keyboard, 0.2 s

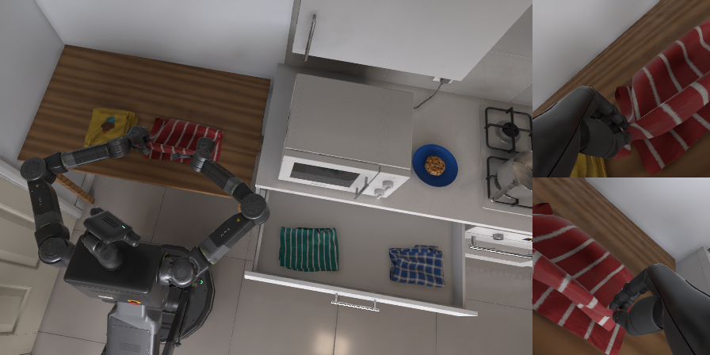R -201 1583 683, -3 100 8, 8 -8 99, 0, tips 12 38 124, 23 49 125, 5 55 126, -10 43 56, -22 42 51. L -457 1583 725, 6 100 7, -24 8 -97, 0, tips 15 -39 124, 21 -53 126, 3 -52 126, -13 -47 122, -28 -49 109. Base. Camera 2441, 5 94 34, 100 -5 0

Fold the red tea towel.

R> a1 f2 s3 k1 L> a1 f2 s3
